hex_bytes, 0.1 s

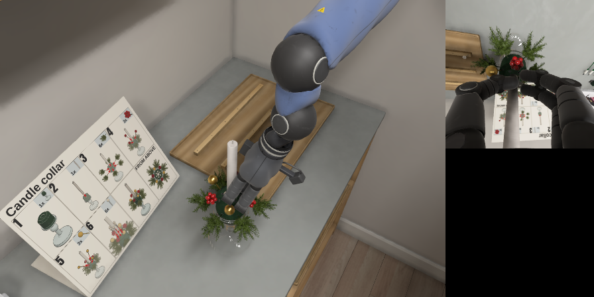R 36 672 491, -31 95 9, -47 -7 -88, 1, tips 0 -13 159, 15 9 159, -15 12 161. Base. Camera 898, 0 73 68, 100 0 0

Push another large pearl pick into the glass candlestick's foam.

7FD7FF80E800800800FF5800800800800800800800800800800800800
